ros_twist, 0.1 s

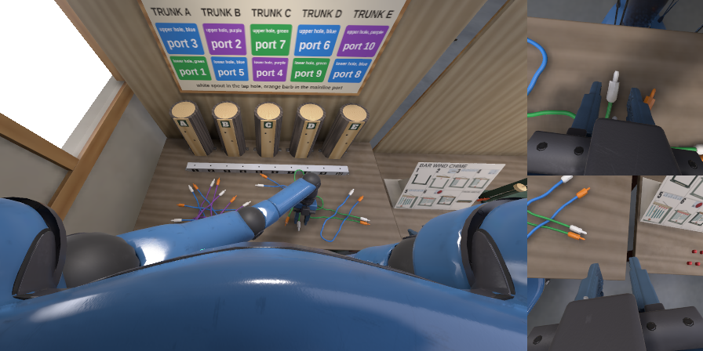R 212 -549 1094, 50 -22 -84, 21 -91 35, 36. L 297 -174 905, -50 8 -86, 14 99 1, 35. Base. Head 0 62. Camera 95 0 1738, 47 0 -88, 0 -100 0

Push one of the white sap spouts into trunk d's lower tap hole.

right_twist: {linear: {x: 0.000, y: 0.000, z: 0.000}, angular: {x: 0.00, y: 0.00, z: 0.00}}
right_gripper: {position: 0.036}
left_twist: {linear: {x: -0.001, y: 0.000, z: -0.083}, angular: {x: 0.00, y: 0.00, z: 0.00}}
left_gripper: {position: 0.035}
cmd_vel: {linear: {x: 0.000, y: 0.000}, angular: {z: 0.00}}
head: {pan: 0.00, tilt: 0.00}
